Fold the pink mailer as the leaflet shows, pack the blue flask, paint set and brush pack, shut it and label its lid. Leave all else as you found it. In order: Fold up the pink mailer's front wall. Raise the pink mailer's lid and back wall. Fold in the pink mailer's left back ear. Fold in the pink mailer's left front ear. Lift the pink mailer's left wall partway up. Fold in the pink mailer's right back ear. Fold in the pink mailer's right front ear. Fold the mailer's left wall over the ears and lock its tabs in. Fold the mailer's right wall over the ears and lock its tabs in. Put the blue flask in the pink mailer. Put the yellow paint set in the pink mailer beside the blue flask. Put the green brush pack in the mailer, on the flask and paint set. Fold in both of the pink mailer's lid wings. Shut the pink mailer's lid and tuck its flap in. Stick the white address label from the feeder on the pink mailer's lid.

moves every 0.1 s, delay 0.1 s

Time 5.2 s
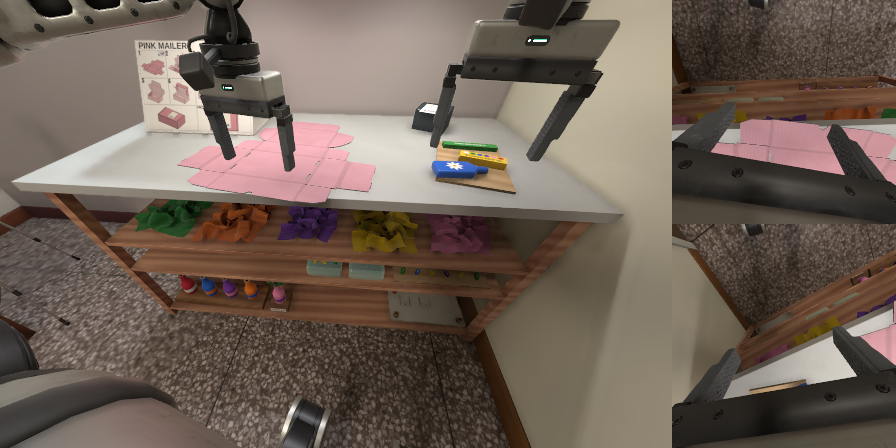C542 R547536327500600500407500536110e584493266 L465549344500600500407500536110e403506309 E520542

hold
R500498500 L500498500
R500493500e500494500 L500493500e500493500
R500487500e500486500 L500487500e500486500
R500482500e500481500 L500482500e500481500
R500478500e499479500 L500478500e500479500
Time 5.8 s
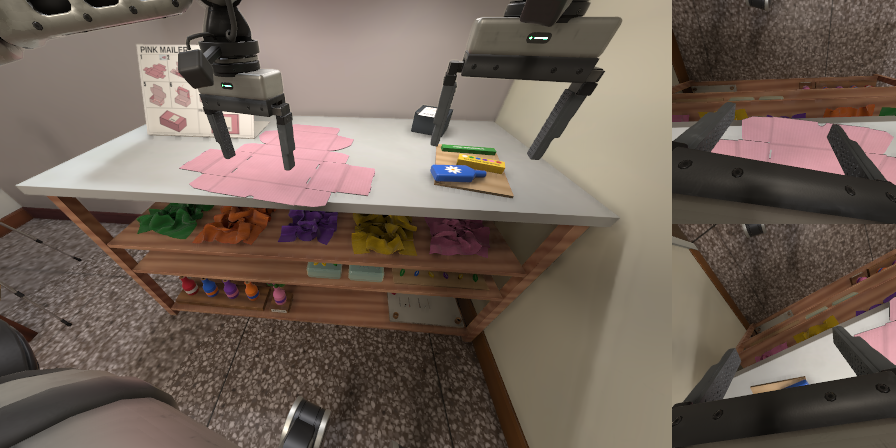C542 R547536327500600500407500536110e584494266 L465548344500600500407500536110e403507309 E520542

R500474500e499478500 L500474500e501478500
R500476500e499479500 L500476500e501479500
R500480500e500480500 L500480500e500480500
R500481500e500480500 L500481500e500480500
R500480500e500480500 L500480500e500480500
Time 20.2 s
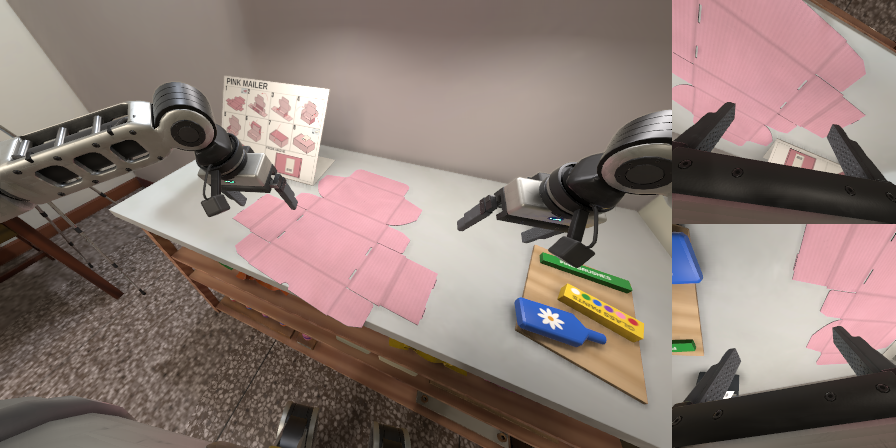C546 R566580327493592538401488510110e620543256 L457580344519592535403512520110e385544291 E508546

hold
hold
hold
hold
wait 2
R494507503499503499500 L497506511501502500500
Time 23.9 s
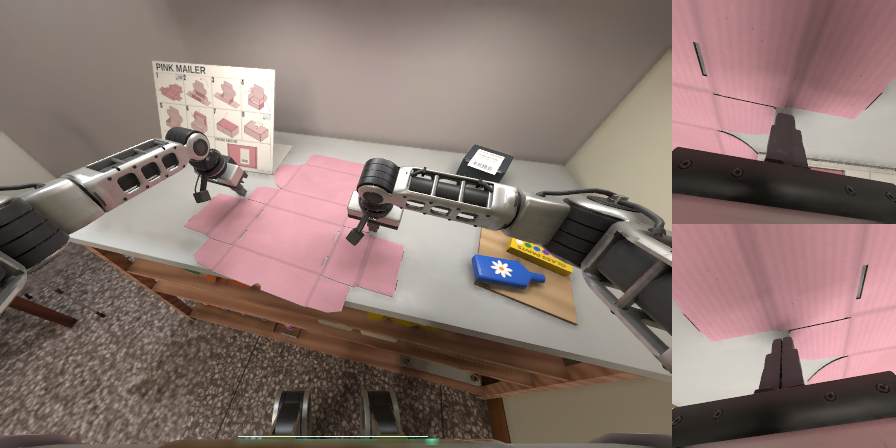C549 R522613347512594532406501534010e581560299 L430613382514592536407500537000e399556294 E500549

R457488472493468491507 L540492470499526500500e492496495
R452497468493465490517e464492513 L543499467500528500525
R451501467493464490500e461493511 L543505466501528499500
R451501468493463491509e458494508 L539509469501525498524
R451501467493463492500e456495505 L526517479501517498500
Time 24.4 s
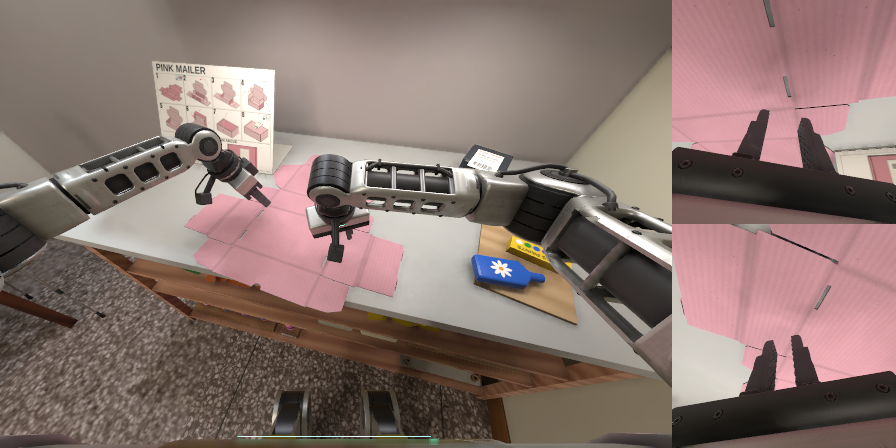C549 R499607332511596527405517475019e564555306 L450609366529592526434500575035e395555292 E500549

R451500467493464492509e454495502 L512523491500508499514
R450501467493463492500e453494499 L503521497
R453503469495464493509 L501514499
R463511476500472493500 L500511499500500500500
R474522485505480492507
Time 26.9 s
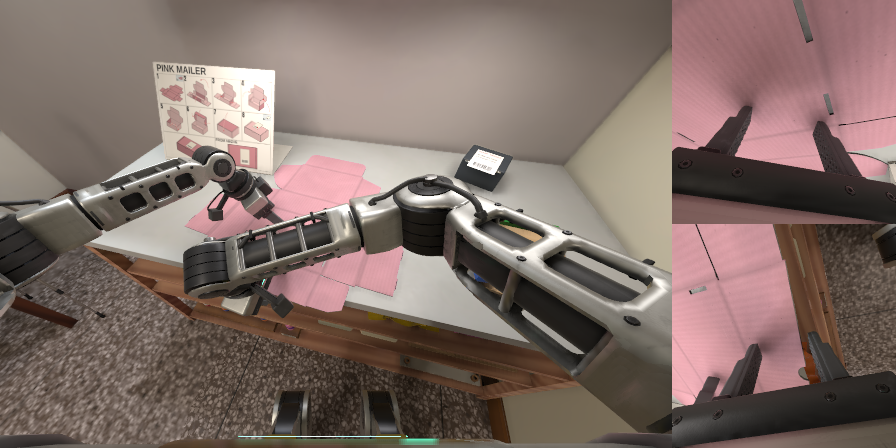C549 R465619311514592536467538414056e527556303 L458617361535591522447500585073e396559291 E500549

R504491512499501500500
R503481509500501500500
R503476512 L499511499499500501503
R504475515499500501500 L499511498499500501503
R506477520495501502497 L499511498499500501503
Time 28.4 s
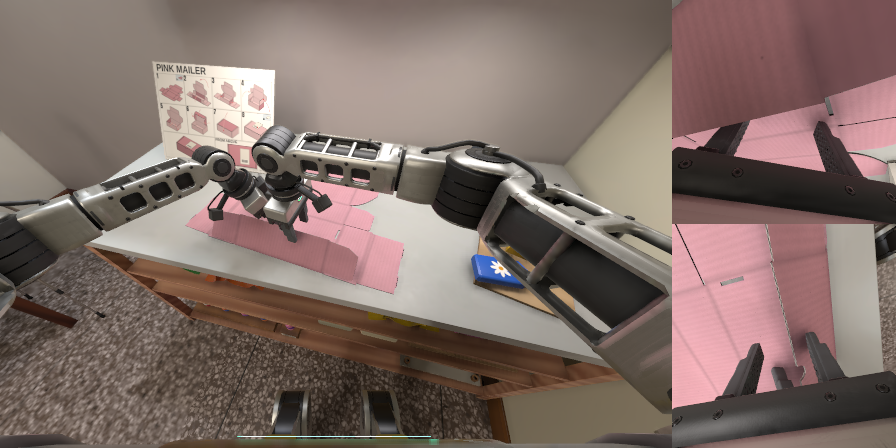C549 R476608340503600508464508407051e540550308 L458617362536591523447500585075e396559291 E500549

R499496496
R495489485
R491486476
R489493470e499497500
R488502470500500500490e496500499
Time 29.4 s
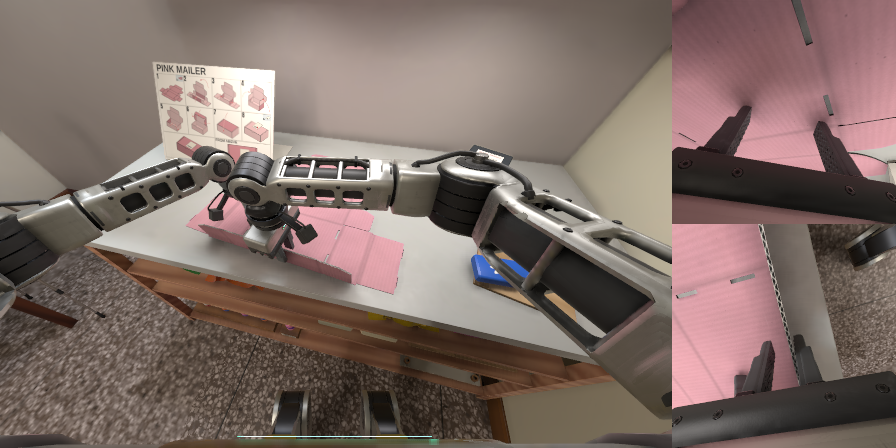C549 R470609324503600509464509407024e539552307 L458617361536591523447500585075e396559291 E500549

R499500500500500500492
hold
hold
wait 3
R499500499
hold
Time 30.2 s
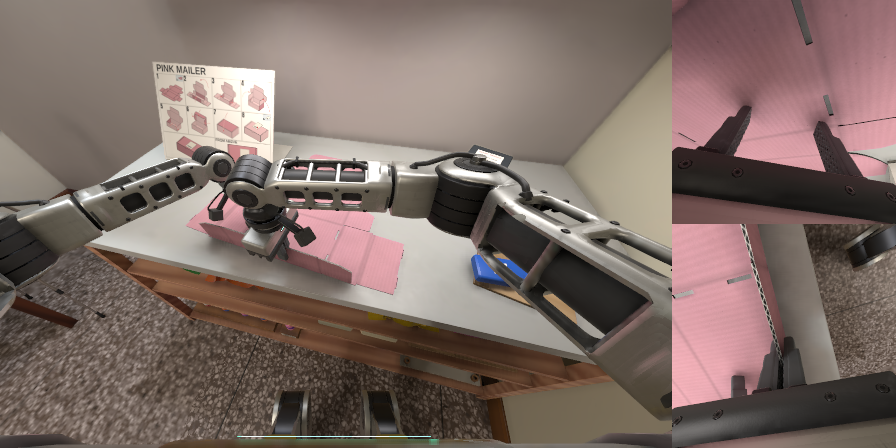C549 R469609323504600509464510407002e539552307 L458617361536591523447500585075e396559291 E500549

hold
L498499498
L495485499
L492463504500499501497
R502499499 L491450506499497499492
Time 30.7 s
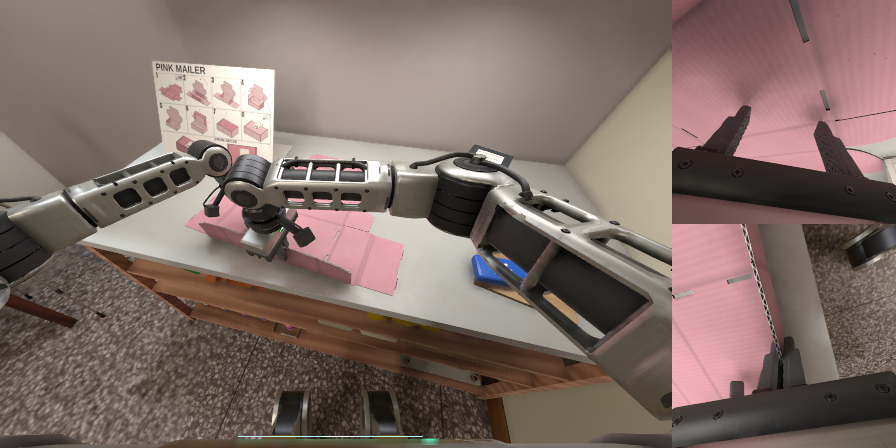C549 R469609323503600509464509407002e539552307 L456612361535591521447500585075e395558290 E500549

R509497497499498501500 L491454513497489496500
R517495496499495502500 L492465519494480492495
R527492494499492503500 L495479523492476490500
R533489491498490504500 L496491524492475490500
R536488490498489504500 L497498523492474489500
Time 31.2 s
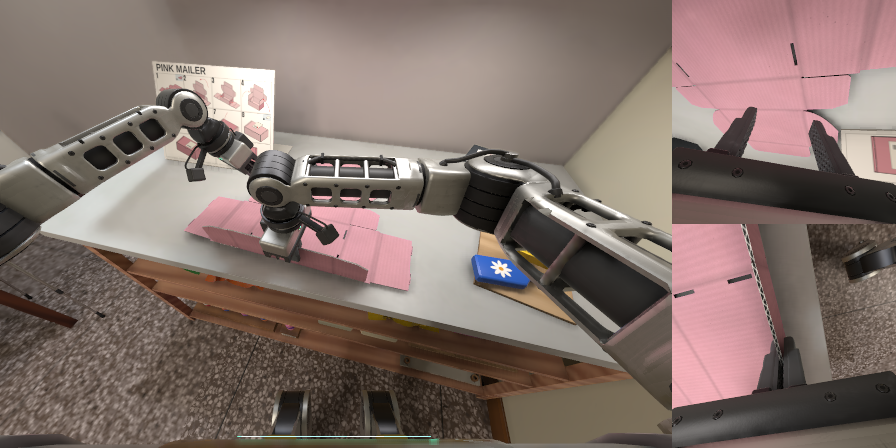C549 R478606320499600507473507404002e548552308 L452593370539589524425516564063e396551293 E500549

R536489491498488503500 L497500522492474489500e508498507
R536489492497488503500 L497501522491475489500
R536489492497489503500e542493493 L497501523491476489497
R536488493497489503500 L498502523491476488500
R535489494497489503500 L497505522491476488500
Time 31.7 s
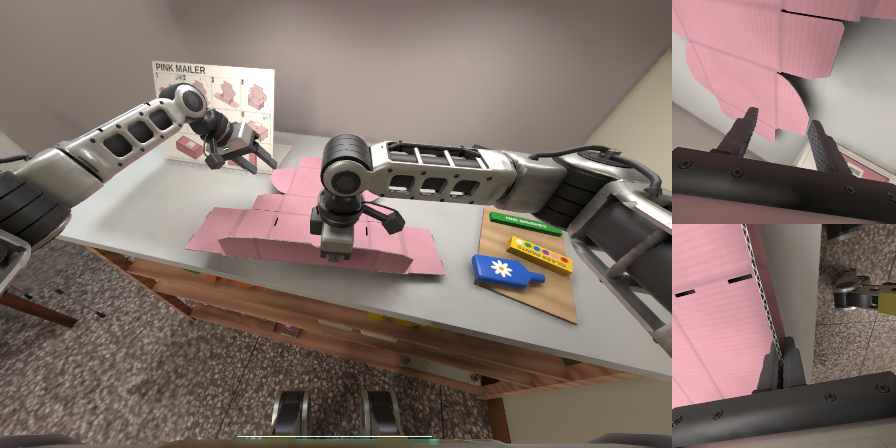C549 R498599315491600502495502400002e572549306 L451593383545585529411541518060e402550298 E500549

R529491495498491502500 L497518517492480490500
R522494496498493501500 L497532510493485492500
R512497498 L496534504496491496500
R503499500 L497528500499497499500
L499516499
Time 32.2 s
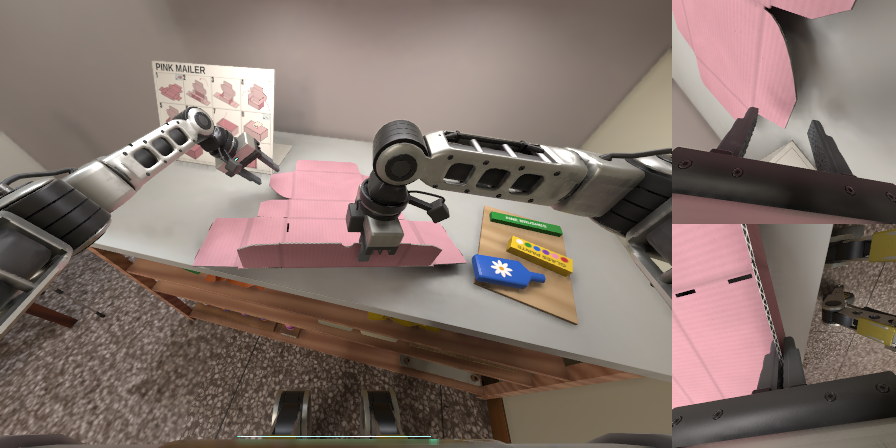C549 R510596313488599498508498400002e587547300 L449604389548582531417554486060e410555301 E500549

R500500500500500501500
R500500500
hold
L501501500
L509502500
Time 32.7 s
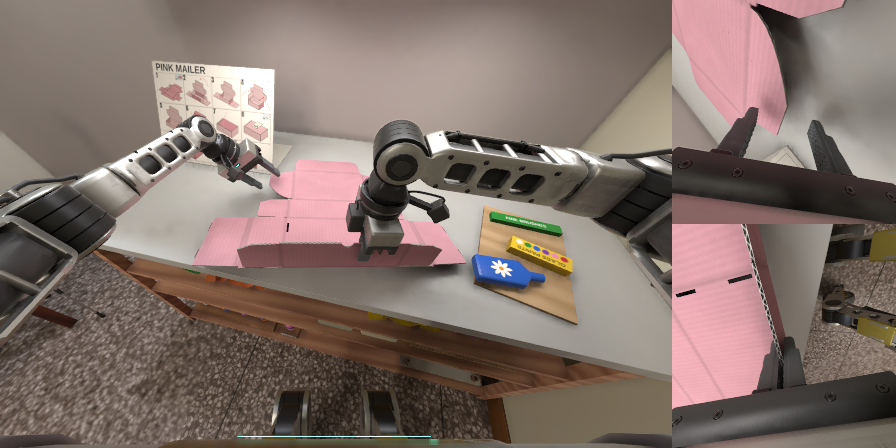C549 R510595313488599498508499400002e587547300 L449608389548582532417554487060e410557300 E500549

L519503501
L523503502
L521503502500500500497
R500501500 L509504501501500500500
R499503499500500500500 L498504500501500499491
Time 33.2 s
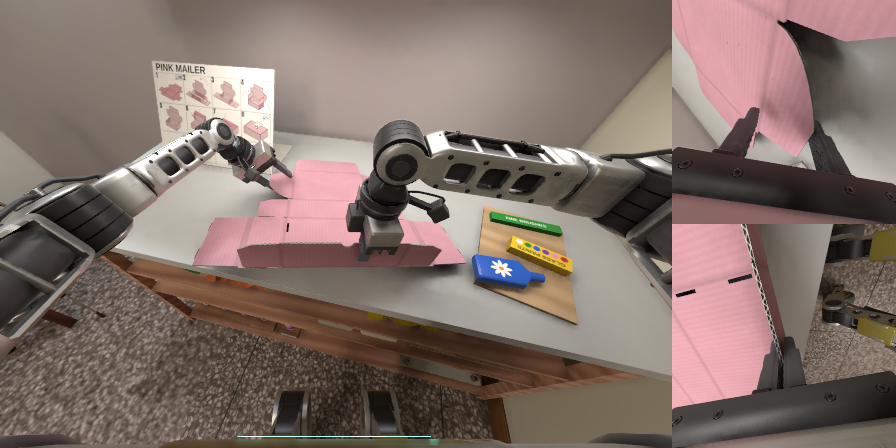C549 R510596313488599498508499400002e587547300 L459609389548582532417554487057e415558302 E500549

R498507499501500498500 L494502500502500498500
R497510498503500497500 L495499500503500497485
R496514497504500497500 L498499500504500496500
R496517497504499496500 L501500500504501496488
R497518498504499495500 L504501500504501496500
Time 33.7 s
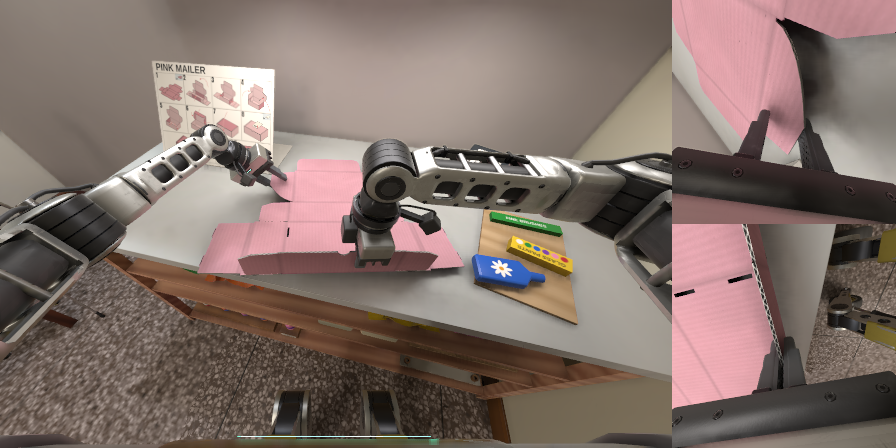C549 R509601312493600502506503400003e585549301 L456610389552577536420559490024e412560300 E500549

R497517498504499496500 L506501500504500496490
R497514499504498497500 L506501500503500496500
R498510499503498498500 L505501500503500497500e497501498
R499505500 L504501499e498500499
L503500499500500500497
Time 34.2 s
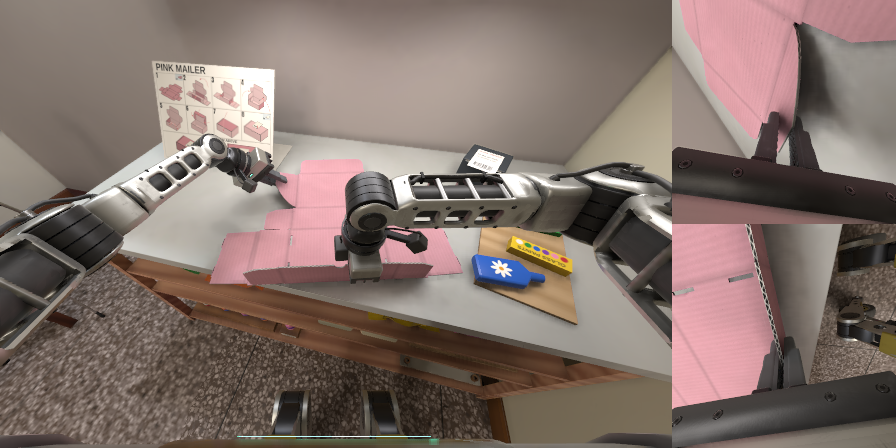C549 R508609311499600508506508401003e580553302 L458611390557572541424564494013e410563298 E500549

L503501499500500500496
L502501500500500500494
L501500500499500500495
hold
hold
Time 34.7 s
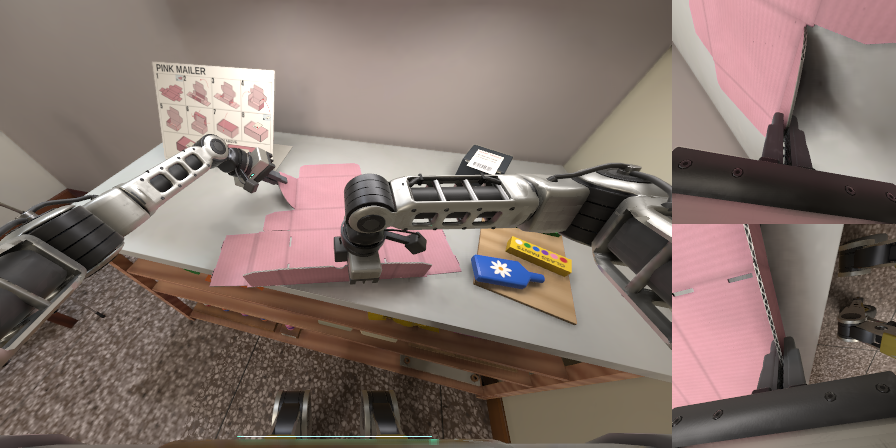C549 R508609311499600509507509401003e580553303 L460610390558571541424565495004e410563298 E500549

L498504499
L498504499499500501490
hold
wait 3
R499500500500499500513
hold
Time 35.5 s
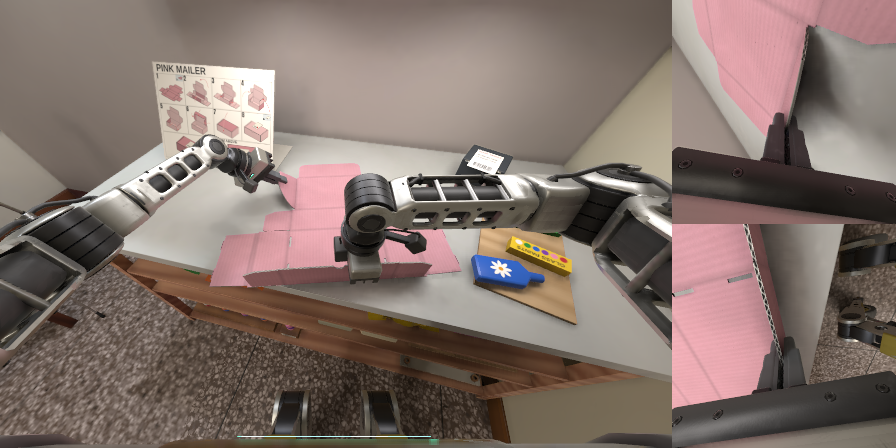C549 R508609311499600509507509401003e580553303 L460610390559570541425566495002e410564298 E500549

hold
hold
R501495499
R501484497
R500473497501504500503
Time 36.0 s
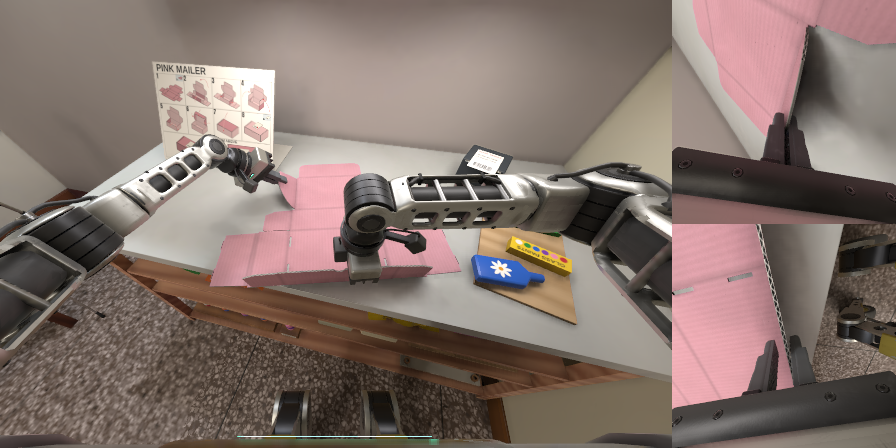C549 R508608311499600509508509401016e580552303 L460610390559570541425566495002e410564298 E500549

R500464498502511501500
R500471502503521503511
R500490510505533505500
R500504515507540507511e500504499
R500507517507542509500
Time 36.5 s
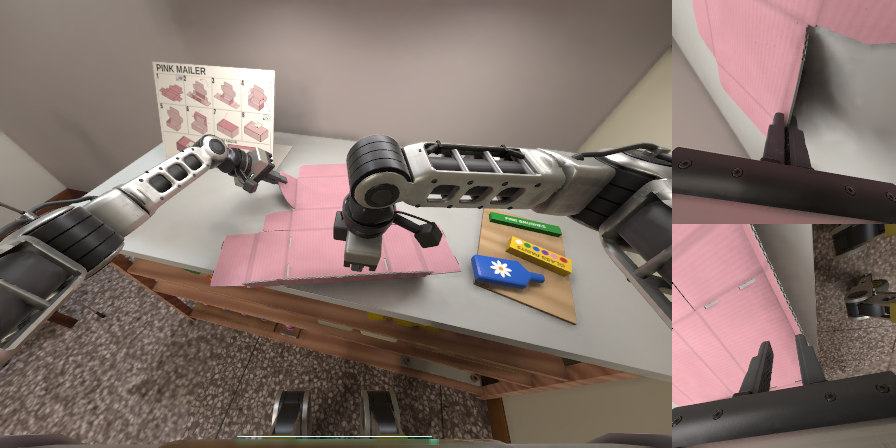C549 R508595312499599515475514404028e580548304 L460610390559570541425566495002e410564298 E500549

R500507517507543510511
R500507517507543511500
R499508516507540512511
R499512515508538513500
R500521513508532512512
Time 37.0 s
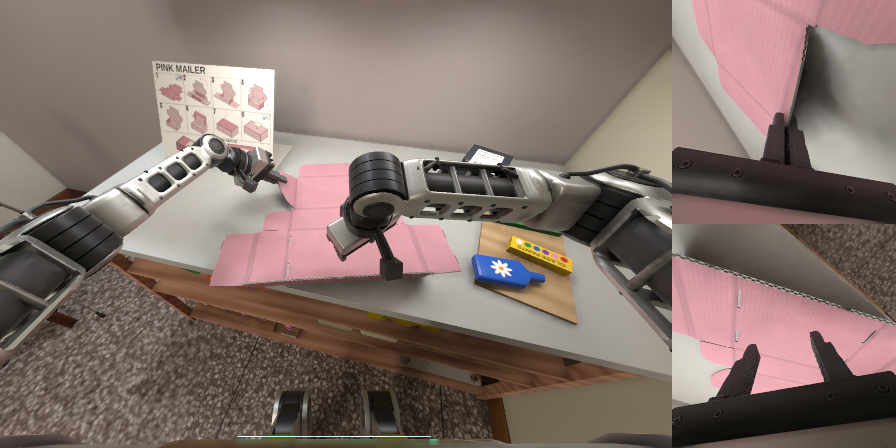C549 R508599321498595530412512454061e581554302 L460609390559570541425566495002e410564298 E500549

R500534510509523511500
R500538506508514507516
R499531502504507503500e502515492
R499522500501502501511e500507496
R500517500
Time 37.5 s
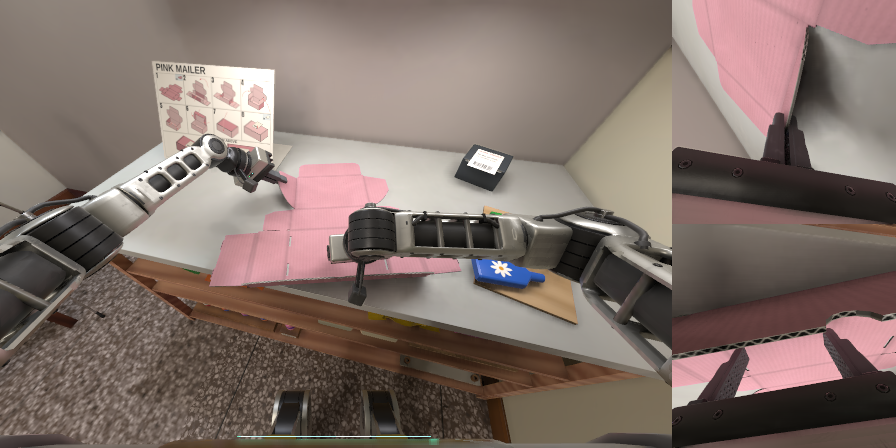C549 R508615325497590543400500492089e581566297 L460610390559570541425566495002e410564298 E500549

R501512500
L498505500
hold
hold
L498498498505500499500
L497490495512501496500
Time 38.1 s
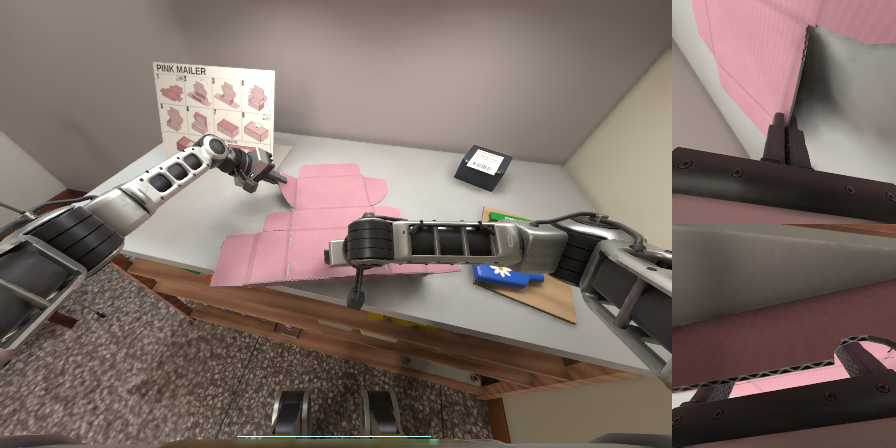C548 R507617326496589545400500492099e581567296 L460610390558570541425566495002e410564298 E500549

L497480491518502493500
R501512500 L497473487523503491500
L498471484525504490500
L499472482525506490500
L500474479524508491500
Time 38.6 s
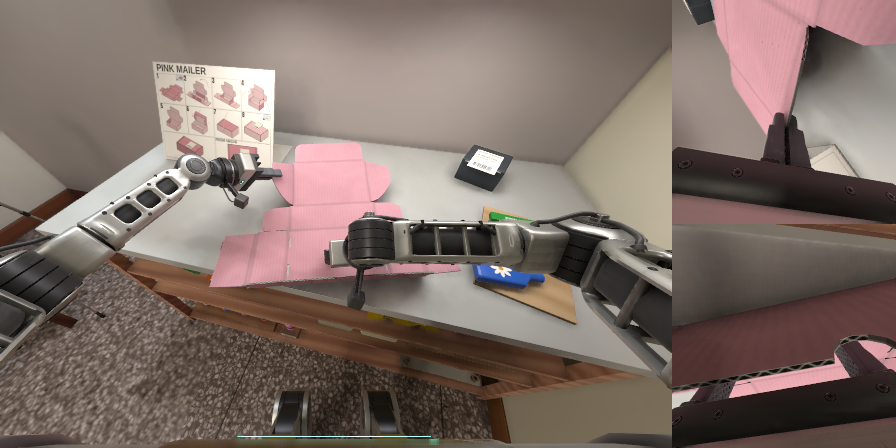C549 R507617326496589545400500492099e582567296 L458598385568542561435572523002e398572284 E500549

L501476477524510491500
L501479475525511492500
L501481473525511493500
L502484471525512494500
L502487471525513494500e516516491
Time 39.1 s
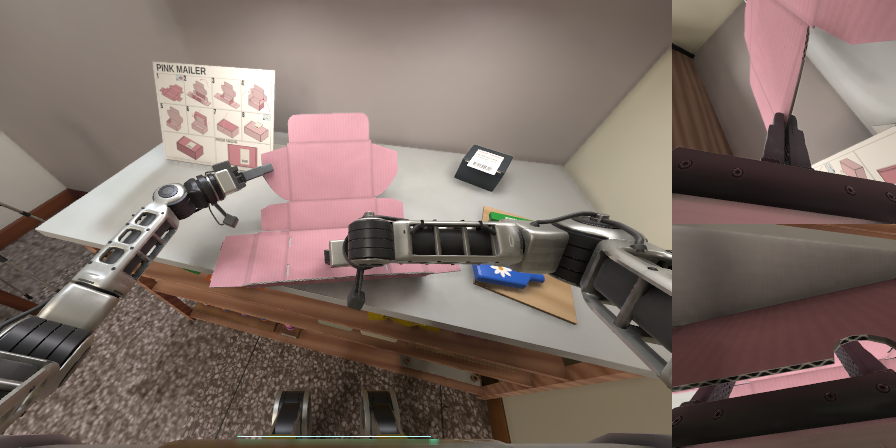C549 R507617326496589545400500492099e582567296 L458585373581499559453559565002e401588269 E500549

L503490470525513495500e513510496
L503492469524514496500e512507500
L504495468524515498500
L504499467524515500500
L505502467523517501500
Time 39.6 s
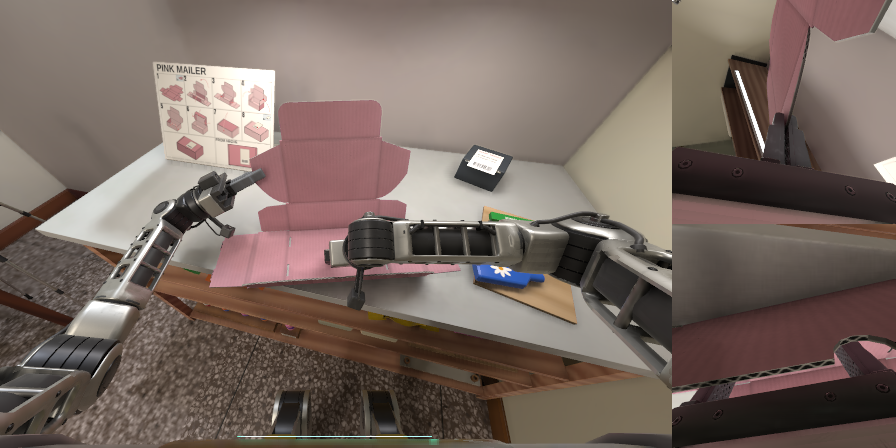C548 R507617326496589545400500492099e582567296 L458577357590469532474523594002e409593267 E500549

L505505467521519502500
L506509467519521504500
L506513467518522505500
L507518470516524506500
L508521474513524507500
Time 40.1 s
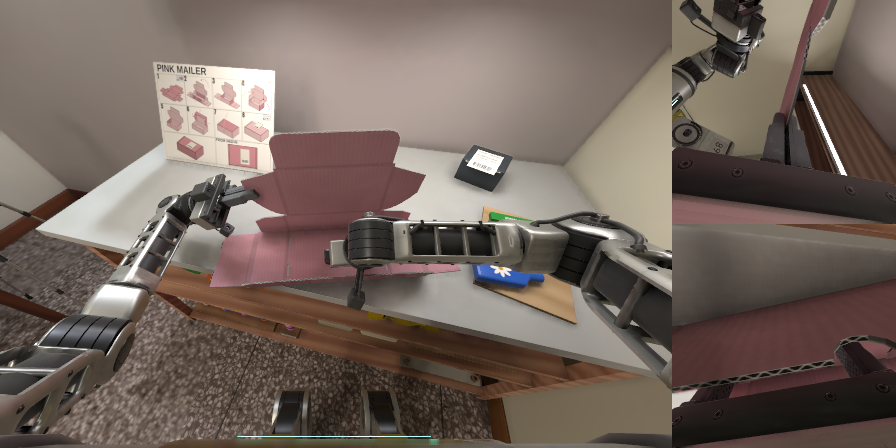C548 R507617326496589545400500492099e582567297 L458577339594467487506480598002e411591275 E500549

L508522481509520508500e504487520
L507519489505515507500e497485516
L504510500500503503500e493492504
L501503508495492499500e492504491
L500498517490484497500e492510483
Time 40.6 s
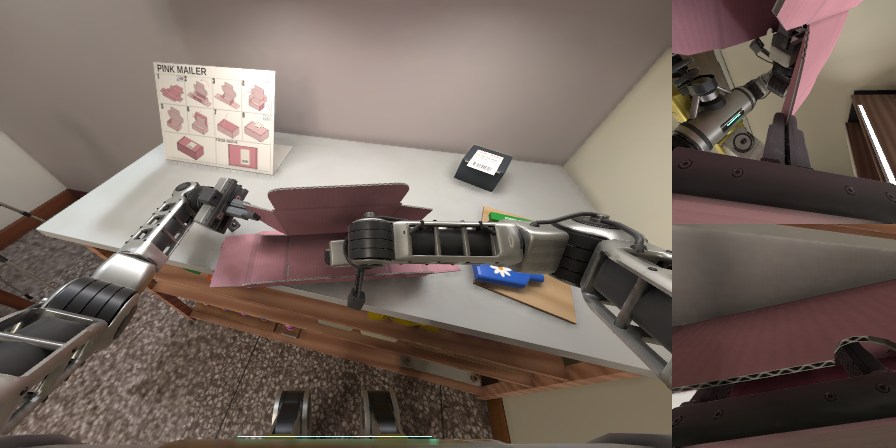C548 R508617326496589545400500492099e582567297 L460582330587480455536466587002e411584283 E500549

L500494525486480496500
L499495530484479497500
L500497532482479498500
L500501534480481499500
L500504535478484500500e503508489
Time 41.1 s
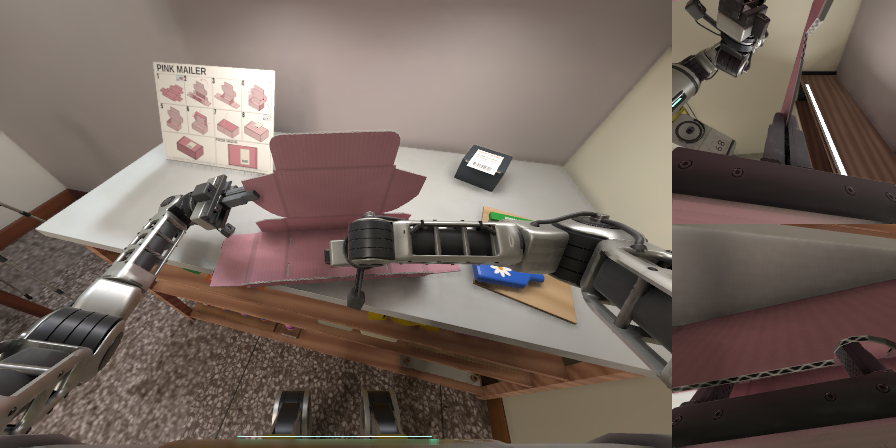C548 R508617326496589545400500492099e582567296 L458577342593465495501488599002e408589274 E500549

L501508536476486501500
L501512536475489502500
L501512530479492502500
L501512522485493501500
L502509512492496500500
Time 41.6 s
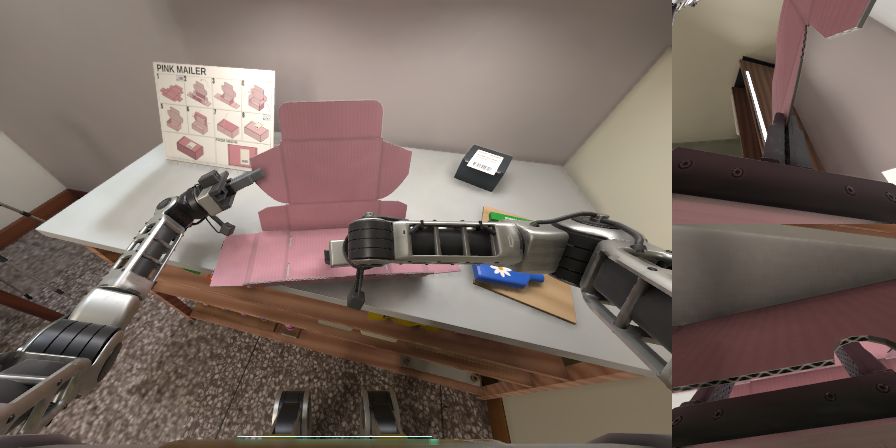C548 R508617326496589545400500492099e582567296 L457578358591469528480526594002e408591271 E500549

hold
hold
hold
L490505500498501505510
L477506500496503510520
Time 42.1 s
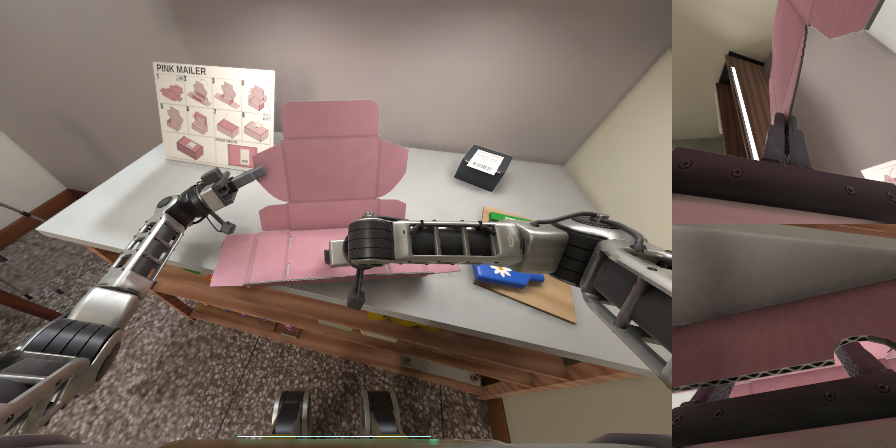C548 R507617326496589545400500492099e581567296 L457579362590473535475535590002e407591271 E500549

L463509500493505516500
L462513501489506520503
L473522502485504522500
L487530502482501522497e481476506
L494534501480499522500
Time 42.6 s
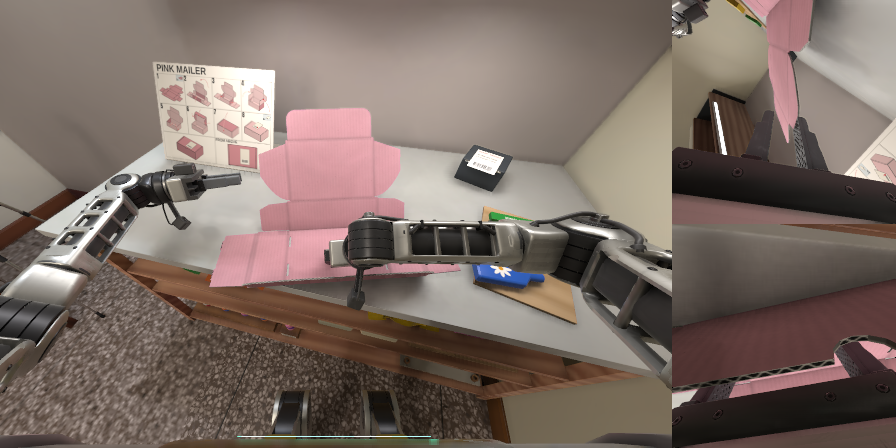C549 R507617326496589545400500492099e581567296 L441587362595512529469543585025e395579275 E500549

L496534499480498523491
L498534497481497523500
L499533496482496522494
L499528495485496519500
L499521496489497514494
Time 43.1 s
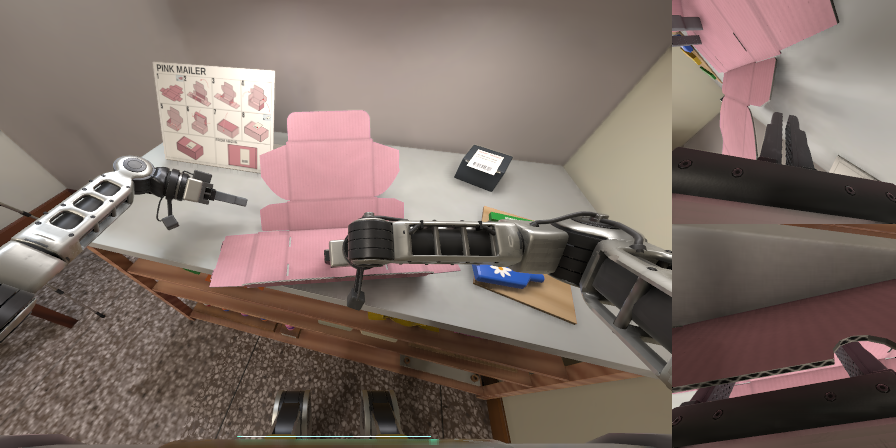C549 R507617326496589545400500492099e581567296 L440605360578559521444552565006e390570277 E500549

L500512499494498507500
hold
hold
L500501501500500500500
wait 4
L501502501
hold
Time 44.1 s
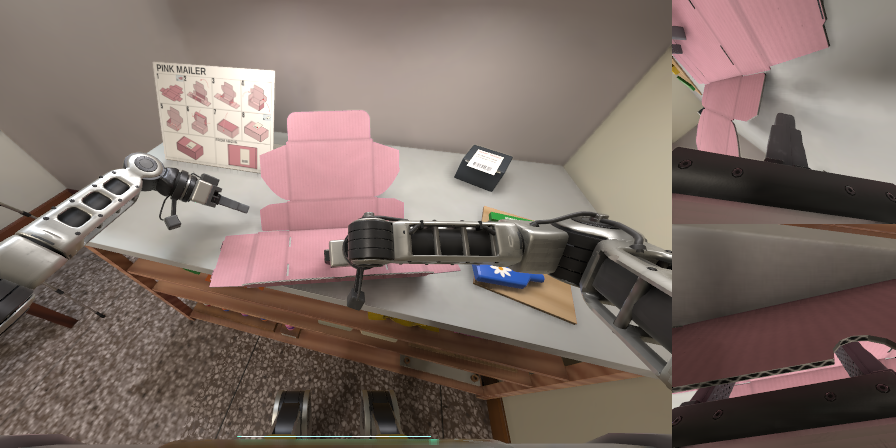C549 R507617326496589545400500492099e581567296 L439609359572567518437550560000e390568278 E500549

hold
hold
L508510505
L517518507
L529514503
L535504495
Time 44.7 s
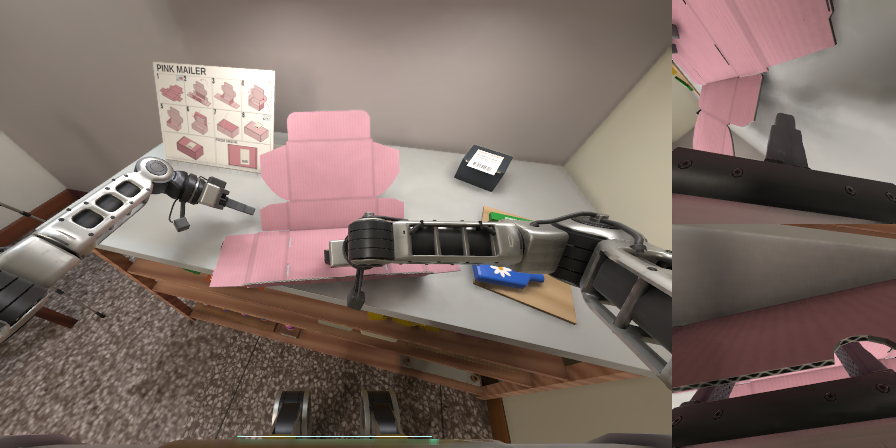C549 R507617326496589545400500492099e581567296 L444613361572567518438550560000e393570280 E500549

L526492482
L513484472
L518485466e480492480
L524489467
L532497474
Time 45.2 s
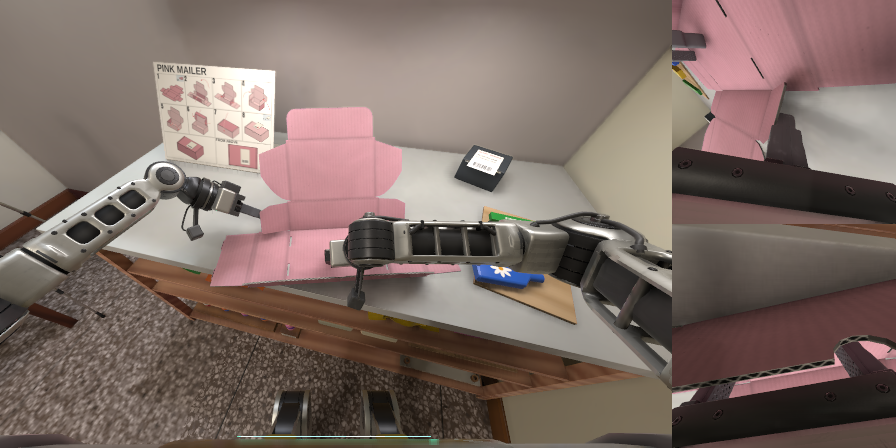C548 R508617326496589545400500492099e582567296 L455607350571567519437550560000e387570274 E500549

L538505482
L538510496
L535515506
L527516515
L518514516
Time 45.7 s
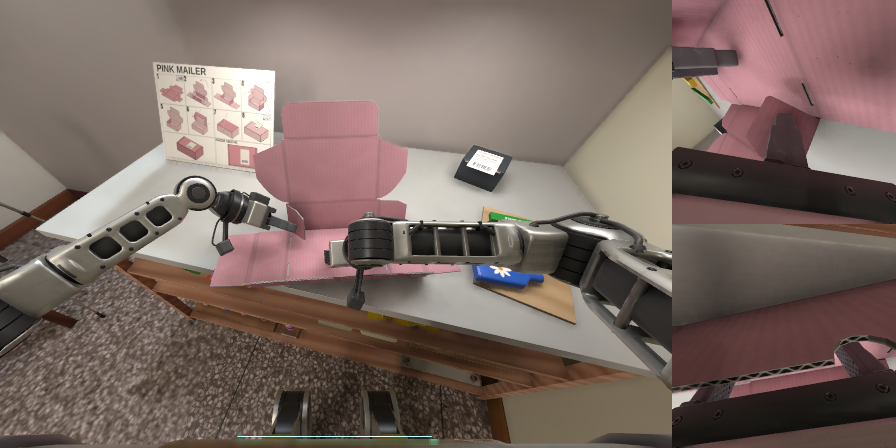C549 R507617326496589545400500492099e581567296 L474610343572567518437550560000e392574276 E500549

L503505504
L488496489
L471491484
L460491485499500500500
L456493485497501500500
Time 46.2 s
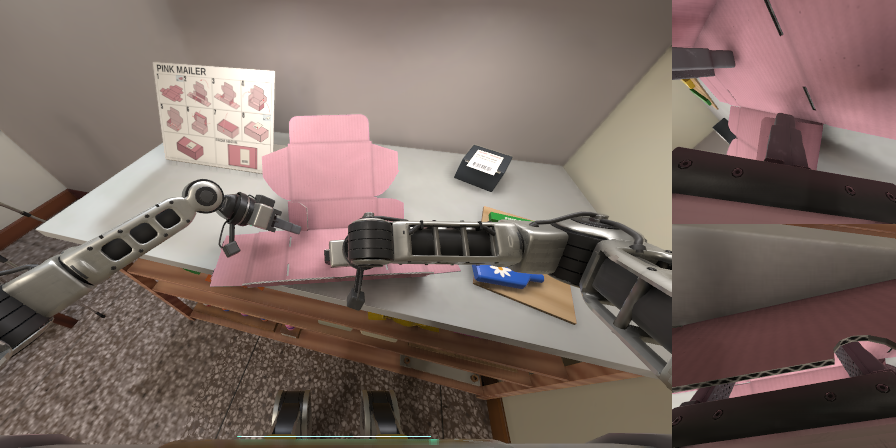C548 R507617326496589545400500492099e581567296 L475611343572567518438550560000e391574274 E500549

L455496482494501500500
L458497473491502499500
L464497462490502499500
L473499453489502499500
L482502449488502499500e480469472
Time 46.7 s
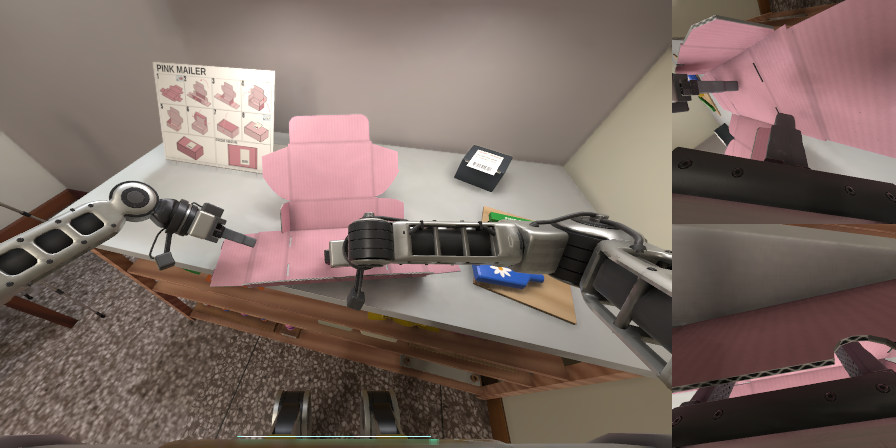C549 R507617326496589545400500492099e581567296 L449607328572569509439557555000e377563260 E500549

L491505448488502499500e484470475
L498506449489502499500
L502506459491502499500
L502505471493502500500
L501502486496501500500
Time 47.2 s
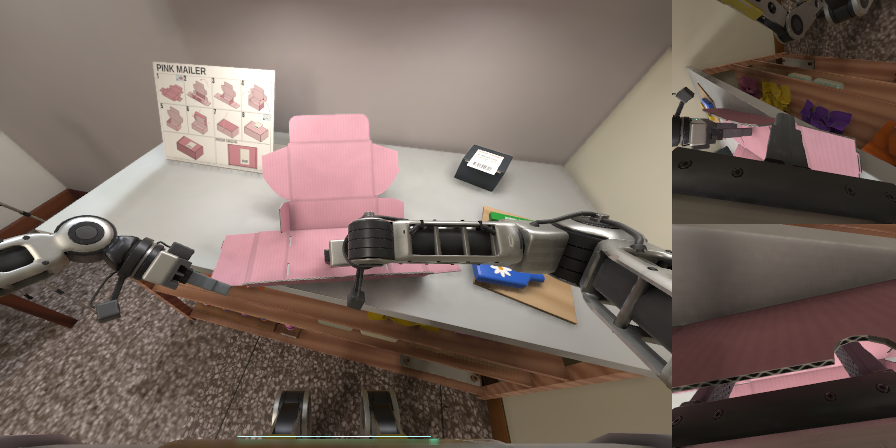C548 R507617326496589545400500492099e581567296 L444609301573568493441568544000e369548247 E500549

L500501497
hold
L500501501
L502501502
L511502503
